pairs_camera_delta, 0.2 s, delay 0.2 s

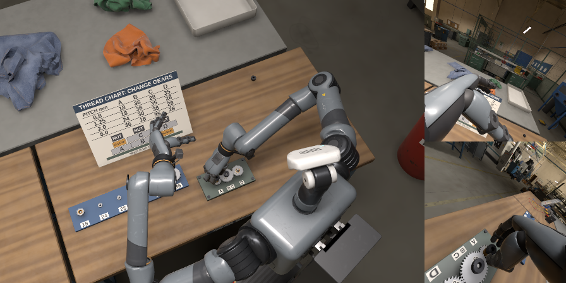R 19 136 1772, 0 45 89, -74 60 -30, 25, tips 17 26 124, 25 68 124, 6 68 125, -13 40 67. L -109 -41 1385, 53 -43 73, 79 57 -23, 96, tips 17 13 122, 29 -106 123, 6 -107 125, -18 -107 121. Base. Camera 2581, 0 -45 -89

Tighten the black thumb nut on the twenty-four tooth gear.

R: position x=-1 y=-1 z=+0 rotation rx=-0.2 ry=-18.2 rz=-36.7 grip=+1 thumb thumb_x=+0 thumb_y=+0 thumb_z=+0 index index_x=+0 index_y=+0 index_z=+0 middle middle_x=+0 middle_y=+0 middle_z=+0 ring ring_x=+0 ring_y=+0 ring_z=+0 | L: position x=+0 y=+0 z=+0 | base forward=+0 left=+0 turn_left=+0.0
